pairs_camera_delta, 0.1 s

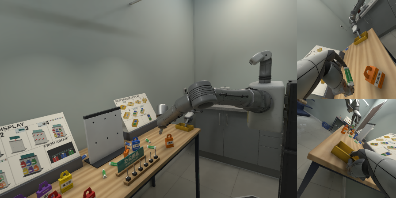R 391 273 1535, -9 100 4, -76 -4 -65, 0, tips 27 85 102, 31 119 130, 5 43 70, -10 41 64. L 97 222 1138, -12 90 41, -21 38 -90, 42, tips 12 -11 134, 16 -89 135, 7 -48 67, -11 -47 60. Base. Camera 553, -7 -98 -17

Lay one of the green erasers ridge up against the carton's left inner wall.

R: position x=+0 y=+2 z=+0 rotation rx=+0.5 ry=+0.1 rz=-0.5 thumb thumb_x=+0 thumb_y=+0 thumb_z=+0 index index_x=-1 index_y=-3 index_z=+1 middle middle_x=+0 middle_y=+0 middle_z=+0 ring ring_x=+0 ring_y=+0 ring_z=+0 | L: position x=+14 y=-10 z=+69 rotation rx=+2.5 ry=-11.2 rz=-3.6 grip=-16 thumb thumb_x=-1 thumb_y=-11 thumb_z=-1 index index_x=+1 index_y=+11 index_z=-1 middle middle_x=+0 middle_y=+0 middle_z=+0 ring ring_x=+0 ring_y=+0 ring_z=+0 | base forward=+0 left=+0 turn_left=+0.0
